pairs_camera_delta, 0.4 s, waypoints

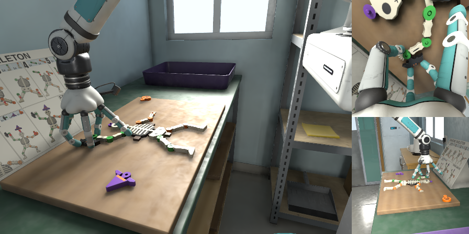R -243 58 614, 4 92 40, -23 39 -89, 52, tips 0 -33 147, 103 -34 138, 20 28 147, -20 28 146, -107 -34 135. Base. Camera 325, -4 -92 -39

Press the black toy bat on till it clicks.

position x=+0 y=-2 z=+0 grip=+6 thumb thumb_x=+0 thumb_y=-3 thumb_z=+0 index index_x=+9 index_y=-2 index_z=-7 middle middle_x=+2 middle_y=+2 middle_z=+0 ring ring_x=-2 ring_y=+3 ring_z=+0 little little_x=-5 little_y=-2 little_z=-5 | base forward=+0 left=+0 turn_left=+0.0
